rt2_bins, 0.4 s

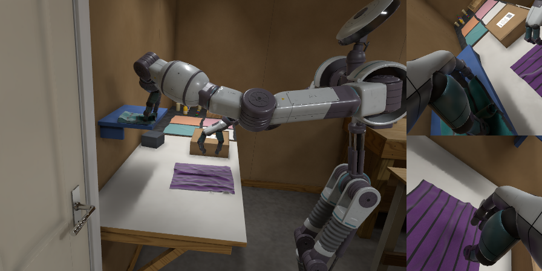R 624 -99 966, 0 1 -100, 100 0 0, 46, tips 21 25 153, 30 91 154, 6 91 154. L 904 77 1182, 20 -2 -98, 2 100 -1, 94, tips 21 -4 154, 30 -124 153, 6 -113 155. Base. Camera 599 1290 1509, 5 -95 -32, -99 -7 7

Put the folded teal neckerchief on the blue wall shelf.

0 128 128 128 128 128 128 157 128 128 128 128 128 128 128 128 128 129 131 126 127 128 125 42 129 130 128 128 135 130 128 128 128 128 128 128
